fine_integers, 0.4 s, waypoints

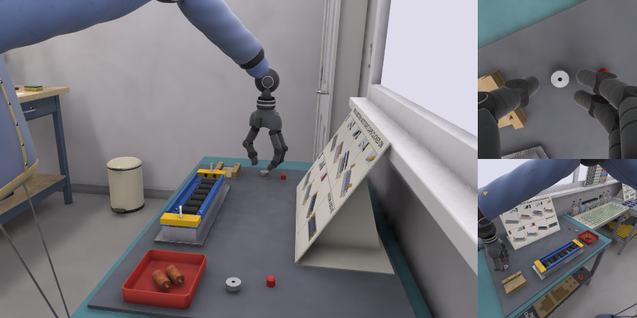R 847 239 59, -1 0 -100, 78 -62 -1, 45, tips 0 -34 177, 15 33 178, -15 33 178. Base. Camera 665 -941 442, 8 95 -30, 100 -8 1
84654,23909,5945,-28247,-13675,84,4498,0,-3450,17677,1517,3304,17805,-1517,3292,17831,0,0,0

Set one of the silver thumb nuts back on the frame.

84642,23838,3776,-28267,-13653,42,3560,0,-2950,17677,1517,2804,17805,-1517,2692,17831,9,3,-1
